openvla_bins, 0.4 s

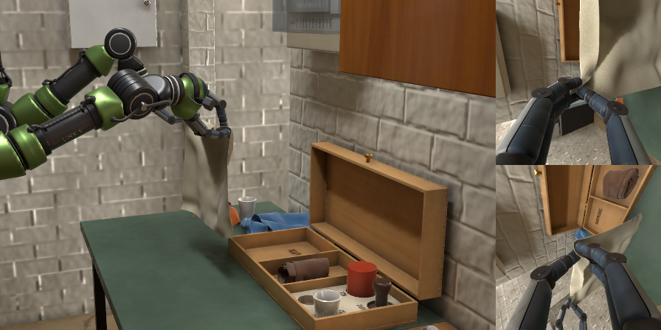R -54 -78 1378, 58 51 64, -49 84 -23, 0, tips 0 -3 146, 12 4 147, -12 5 147. L -134 -125 1576, 88 44 20, -47 87 13, 0, tips 0 4 145, 12 -3 147, -12 -1 147. Base. Camera 586, 0 -97 -23

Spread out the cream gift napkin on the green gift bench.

128 128 128 128 128 128 1 128 128 128 128 128 128 128 128 128 129 128 129 128 129 128 0 128 128 128 128 128 128 128 128 128 128 128 128
